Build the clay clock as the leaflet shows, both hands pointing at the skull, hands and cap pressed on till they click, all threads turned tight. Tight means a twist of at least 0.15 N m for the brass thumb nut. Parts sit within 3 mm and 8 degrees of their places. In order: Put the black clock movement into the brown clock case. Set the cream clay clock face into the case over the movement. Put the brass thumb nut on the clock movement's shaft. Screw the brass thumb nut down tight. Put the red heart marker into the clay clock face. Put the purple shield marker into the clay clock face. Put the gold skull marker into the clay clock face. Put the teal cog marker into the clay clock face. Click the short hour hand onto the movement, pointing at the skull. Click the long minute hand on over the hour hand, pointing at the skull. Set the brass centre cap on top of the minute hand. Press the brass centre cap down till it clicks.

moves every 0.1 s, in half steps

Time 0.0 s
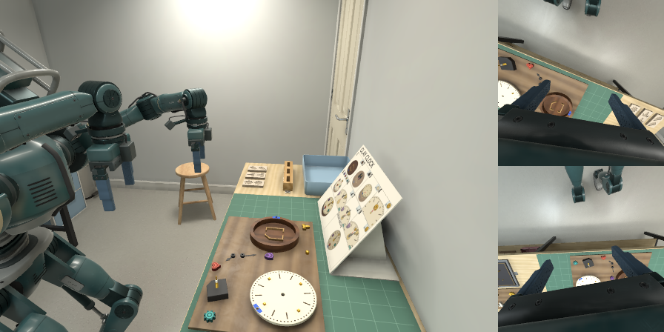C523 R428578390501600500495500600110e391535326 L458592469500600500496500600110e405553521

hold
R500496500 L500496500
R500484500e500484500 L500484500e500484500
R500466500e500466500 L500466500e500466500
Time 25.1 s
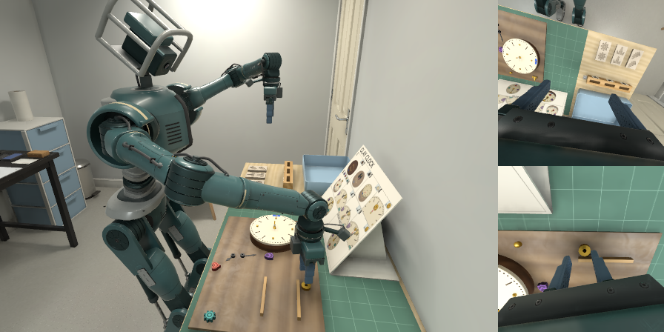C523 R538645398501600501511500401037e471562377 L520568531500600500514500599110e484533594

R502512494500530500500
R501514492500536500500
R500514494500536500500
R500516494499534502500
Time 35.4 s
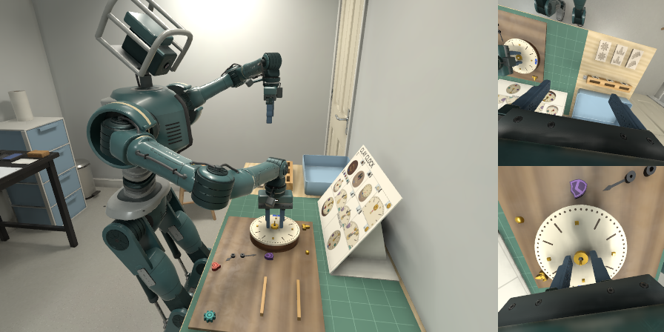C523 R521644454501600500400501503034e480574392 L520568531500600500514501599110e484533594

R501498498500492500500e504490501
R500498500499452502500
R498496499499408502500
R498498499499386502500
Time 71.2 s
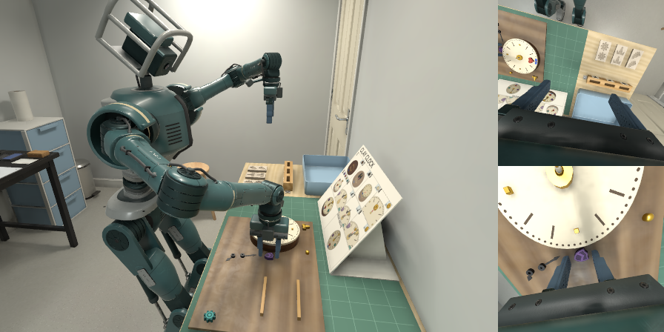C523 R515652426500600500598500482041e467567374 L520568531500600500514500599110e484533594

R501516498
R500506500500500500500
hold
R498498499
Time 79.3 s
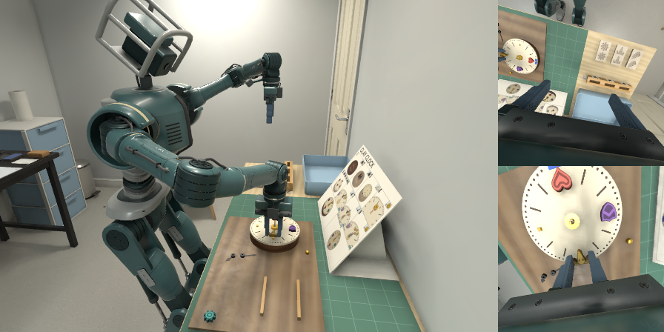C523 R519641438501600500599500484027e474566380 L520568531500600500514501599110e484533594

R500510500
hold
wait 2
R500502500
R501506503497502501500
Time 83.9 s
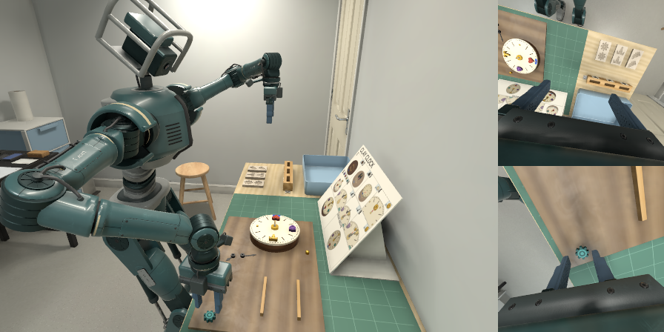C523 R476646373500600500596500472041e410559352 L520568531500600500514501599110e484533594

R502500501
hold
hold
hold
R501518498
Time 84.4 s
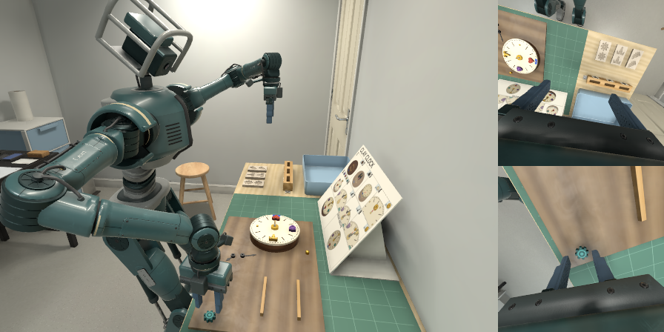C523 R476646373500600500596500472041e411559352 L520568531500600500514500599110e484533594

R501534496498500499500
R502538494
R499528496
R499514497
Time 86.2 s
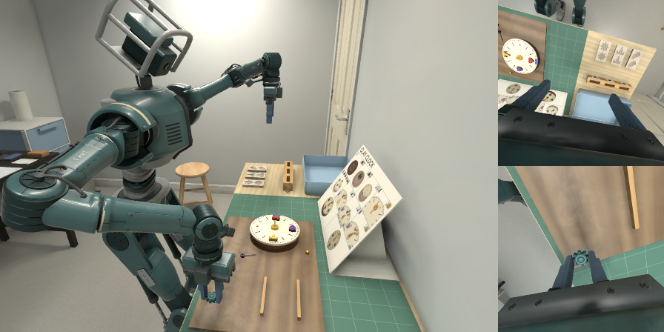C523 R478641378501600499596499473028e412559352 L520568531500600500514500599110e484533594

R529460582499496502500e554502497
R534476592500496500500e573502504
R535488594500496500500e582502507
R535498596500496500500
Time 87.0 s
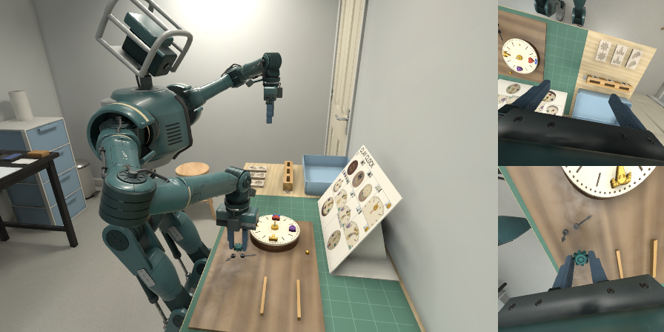C523 R493636419500600499598500479028e447562360 L520568531500600500514500599110e484533594

R535502596500496500500e594504553
R537500597501496498500
R537500597501496498500
R535500594500496500500
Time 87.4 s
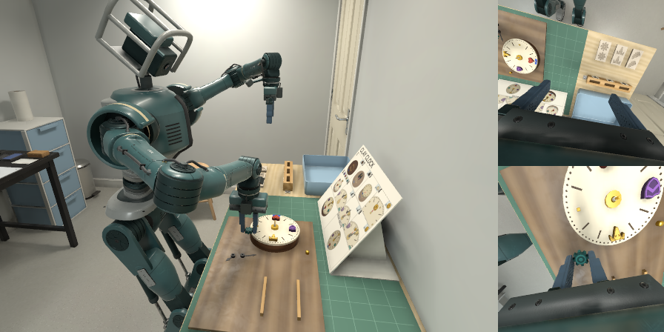C523 R500636440500600499598500482028e466564372 L520568531500600500514500599110e484533593

R534500592500496500500
R530506580
R523514563501498498500
R514522534
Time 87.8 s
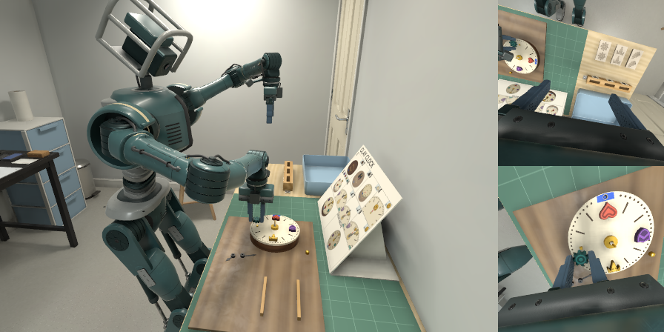C523 R506638455500600499599499484028e478567387 L520568531500600500514500599110e484533593

R504526512
R502520501
R500510500
hold
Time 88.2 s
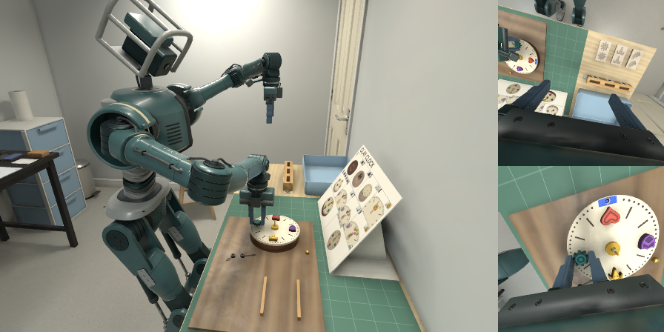C523 R506642456501600499599499484028e479569388 L520568531500600500514500599110e484533593

hold
hold
R500502500502500501500
R500504500
R500508500
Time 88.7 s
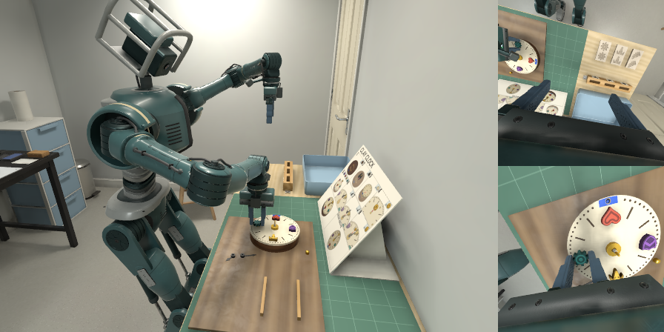C523 R506642456500600500599500484028e479569388 L520568531500600500514500599110e484533594

R500510500
R500512500
R500500500
hold
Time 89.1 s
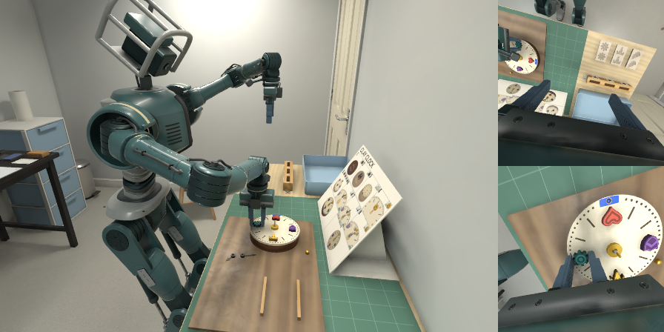C523 R506643456500600500599500484028e479570388 L520568531500600500514501599110e484533594

hold
hold
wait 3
R500500500503496499500
R500498500503486499500
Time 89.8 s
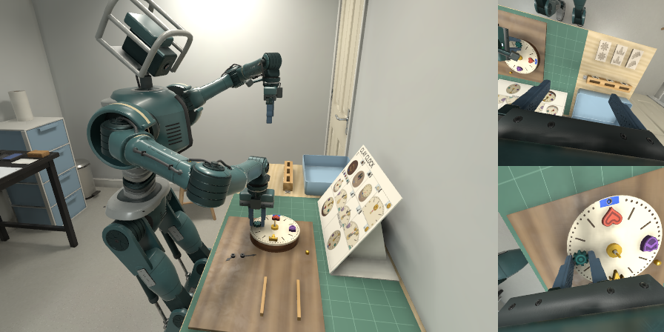C523 R506643456501600501599499486028e478570388 L520568531500600500514501599110e484533594

R500498500500462500500
R502498501498430499500
R502498501500410500500
R502498501500404500500
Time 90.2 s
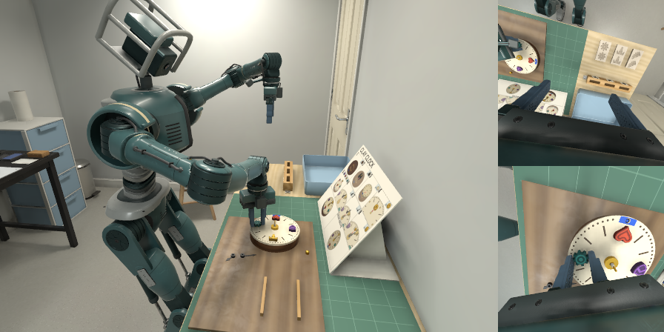C523 R507643456501600501593499538028e479568388 L520568531500600500514501599110e484533594

R500500500500428500500
R500502500500466500500
R500504500
R500508500
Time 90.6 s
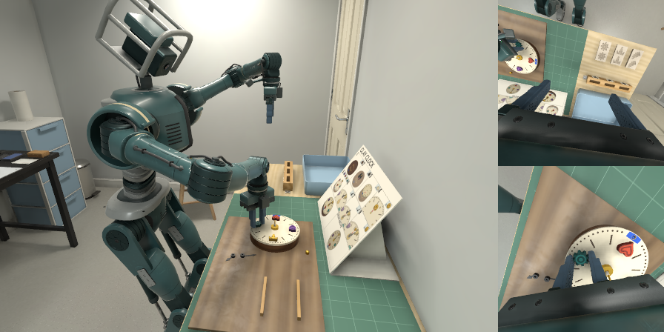C523 R507643456501600501581499559028e479568388 L520568531500600500514500599110e484533594

R500510500
R500510500
R500508500
R500500500
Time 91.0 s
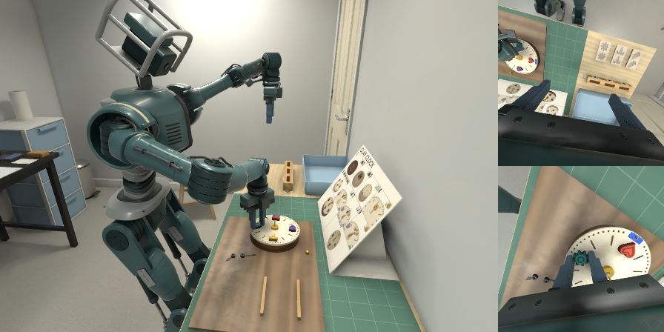C523 R507644456501600501581499558028e479568389 L520568531500600500514500599110e484533594

hold
hold
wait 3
R500500500500500500510
R500500500500500500509
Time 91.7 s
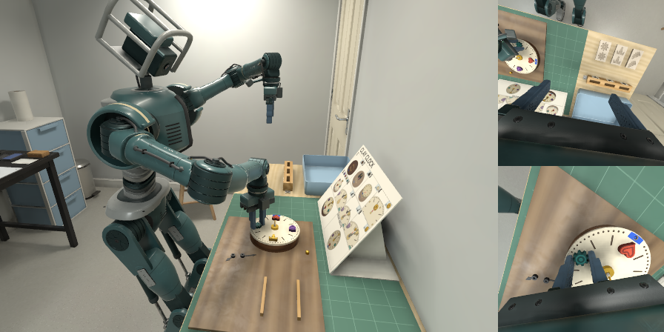C523 R507644456501600501581499558032e479568389 L520568531500600500514501599110e484533594

hold
hold
R500496500
R498480499500506500500
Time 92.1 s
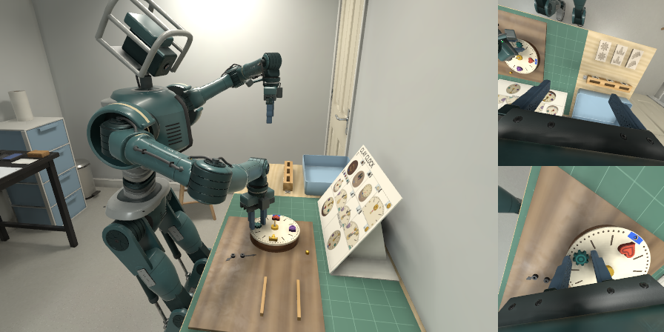C523 R507644456501600501581499558037e479568388 L520568531500600500514501599110e484533594

R496462494500518500500
R481464470500546500500
R463478447500574500489
R451492433500590500500
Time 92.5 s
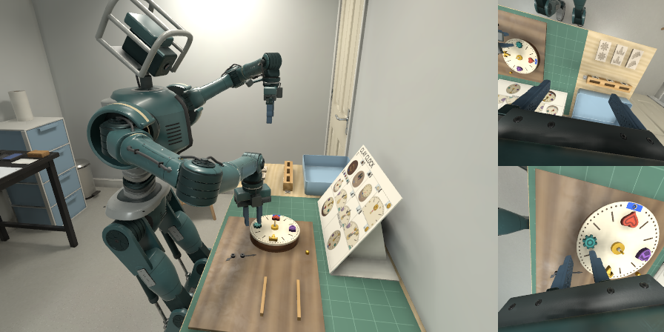C523 R501637448501600501598499522027e475566382 L520568531500600500514501599110e484533594

R448500429500594500500
R446502429501596503500
R448504429501596503500
R456516438499588502500
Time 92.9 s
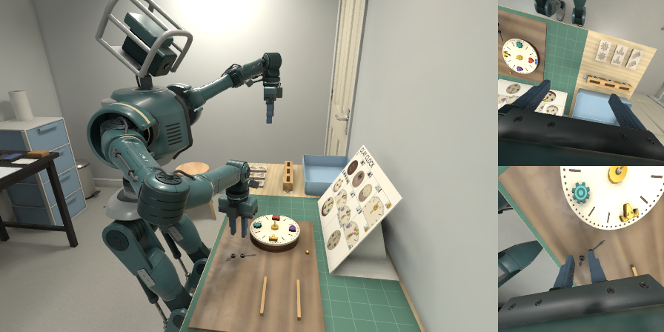C523 R490638433501600501589500454026e460567368 L520568531500600499514501599110e484533594

R466528450500578500500e448504467
R480534472500554500500e472506484
R491532489500528500500e491510497
R498522499499510502500e501512503
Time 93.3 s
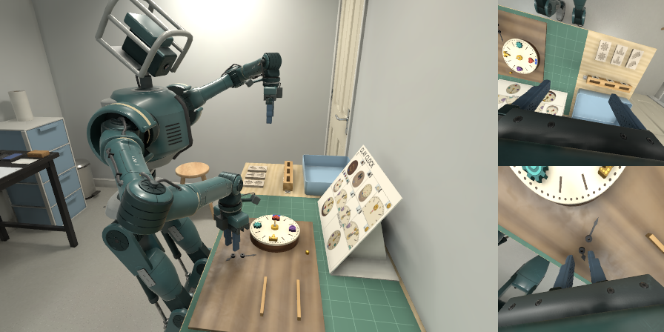C523 R487645428501600501569500427026e452569363 L520568531500600500514501599110e484533594

R500510500
hold
hold
hold
R500518500
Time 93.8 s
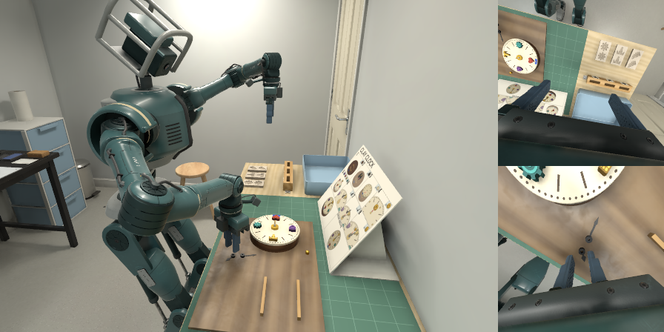C523 R487645428500600501569500427026e453569364 L520568531500600500514500599110e484533594

R501536498
R501540498
R501530498499500497500
R500514500
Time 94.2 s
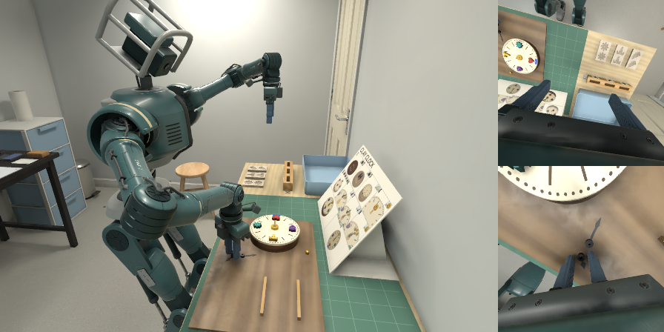C523 R487653428501600500569500427026e453573365 L520568531500600500514500599110e484533594

R500504500
hold
R500500500500500500474
hold
hold
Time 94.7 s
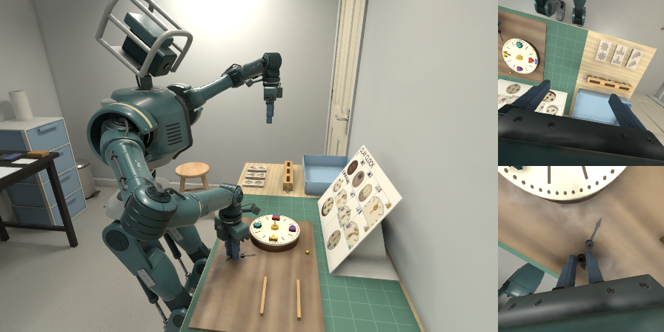C523 R487653428501600500569499427015e453573365 L520568531500600500514500599110e484533594

hold
hold
hold
R502490501500498500500
R502470501500492500500
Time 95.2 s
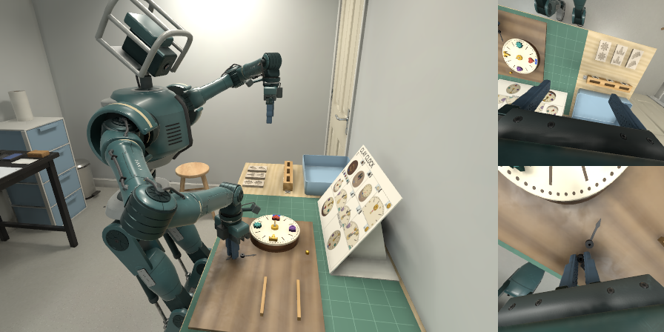C523 R487652428501600500570499428013e453573365 L520568531500600500514500599110e484533594

R508448507500486500500
R518430515500478500500
R535428527499470502500
R555434542499466502500
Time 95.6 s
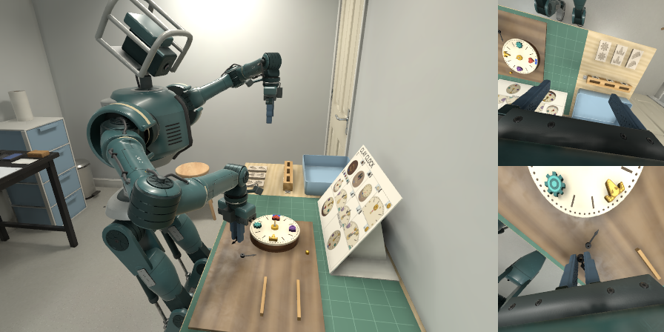C523 R492638432501600500581499442013e456567366 L520568531500600500514500599110e484533594

R571448552500464500500e569472547
R579464559500464500500
R582480562500464500500
R582490562500464500500
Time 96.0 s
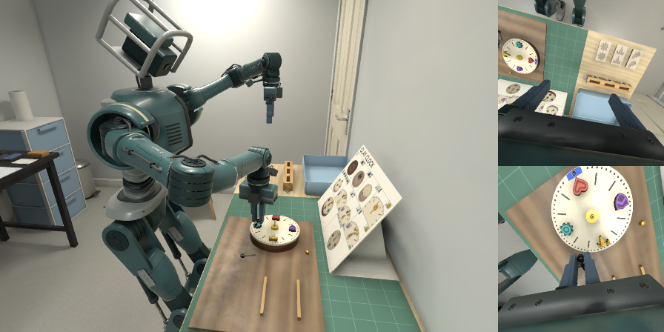C523 R509631445500600500594500465013e471563378 L520568531500600500514500599110e484534593

R576498556501468498500
R566506548501472498500
R545516534501480498500
R522526516501488498500
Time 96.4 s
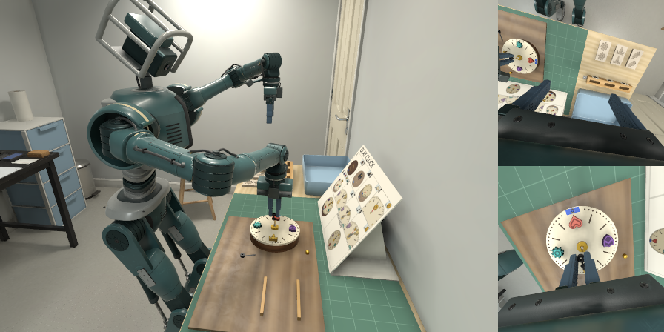C523 R521633454500600500599500483013e481565390 L520568531500600500514500599110e484533593

R507526504501494498500
R500516500
R498506499
hold
hold
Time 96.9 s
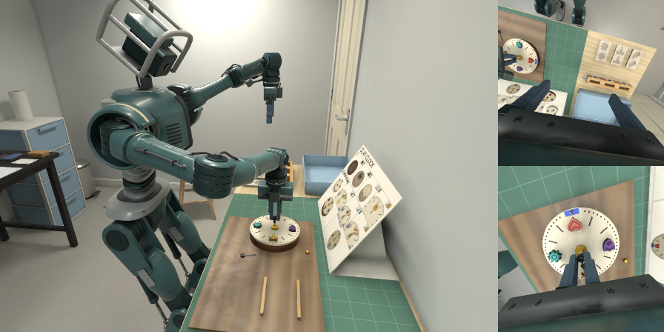C523 R521636454501600500599499485013e481566391 L520568531500600500514500599110e484534593

hold
R500502500
R501504498501502503500
R501506498
R500506500
